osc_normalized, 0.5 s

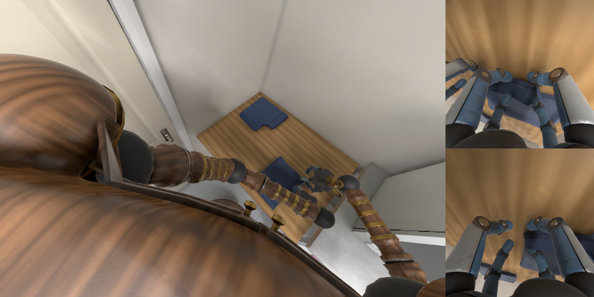R 564 -344 36, 28 21 -94, -46 89 6, 49, tips 0 -34 179, 34 0 179, 0 34 179, -34 0 179. L 407 -297 36, 40 13 -91, -81 -41 -42, 56, tips 0 34 179, 34 0 179, -1 -42 179, -40 0 179. Base. Camera 91 23 971, 39 21 -90, 46 -89 0

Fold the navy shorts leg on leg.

[-0.020, -0.058, 0.006, -0.089, 0.039, 0.001, 0.36, 0.000, -0.032, 0.001, 0.032, 0.000, 0.000, 0.000, 0.032, 0.000, -0.032, 0.000, 0.000, -0.022, -0.059, 0.005, -0.082, 0.034, -0.002, 0.35, 0.000, 0.036, 0.000, 0.031, 0.000, 0.000, 0.006, 0.007, -0.004, -0.026, -0.005, -0.004, 0.000, 0.000, 0.000]
